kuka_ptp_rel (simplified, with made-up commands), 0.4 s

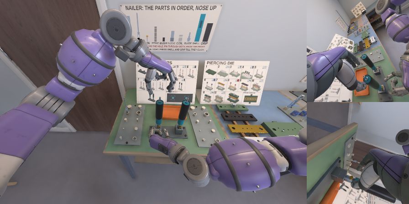R joints 102 34 -123 127 -35 -54 28, 445 36 872, 93 13 -34, -15 99 -1, 22, tips 15 21 124, 15 72 125, 6 44 75, -10 40 66. L joints 96 33 -42 108 82 -89 -3, 490 43 1075, 2 -4 -100, -40 92 -5, 56, tips 15 -11 124, 24 -82 126, 6 -82 125, -10 -41 66. Torso joints 409. Base. Head 10 42. Camera 176 14 1296, 73 13 -67, 17 -99 0

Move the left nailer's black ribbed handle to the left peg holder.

R: PTP_REL {A1 -0.28, A2 -0.67, A3 1.09, A4 -3.70, A5 -0.21, A6 2.85, A7 1.46}
R: GRIP(0.4)
R: SET_thumb({thumb_x 0.5, thumb_y 11.7, thumb_z -2.3})
R: SET_index({index_x 1.5, index_y -10.2, index_z -2.2})
R: SET_middle({middle_x 0.0, middle_y 0.0, middle_z -1.0})
R: SET_ring({ring_x -0.2, ring_y 0.0, ring_z -1.7})
L: PTP_REL {A1 -2.45, A2 0.62, A3 -0.53, A4 0.84, A5 -1.42, A6 1.65, A7 -0.86}
L: GRIP(36.8)
L: SET_thumb({thumb_x 0.4, thumb_y -10.6, thumb_z -1.0})
L: SET_index({index_x -0.5, index_y 5.0, index_z -0.5})
L: SET_middle({middle_x 0.0, middle_y 4.5, middle_z -0.5})
